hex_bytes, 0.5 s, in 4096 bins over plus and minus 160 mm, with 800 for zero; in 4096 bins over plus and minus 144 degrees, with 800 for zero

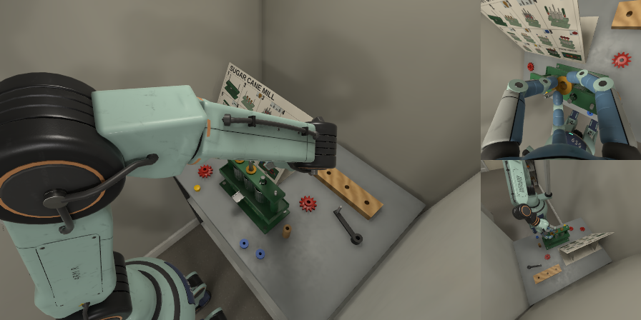R 65 536 398, -14 81 57, 23 58 -78, 23, tips 0 -14 142, 21 7 146, -21 6 146. Base. Camera 1659, -6 82 58, 100 7 0

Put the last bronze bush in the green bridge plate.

5C297A8448047E97D6F2B800800800800800800800800800800800800
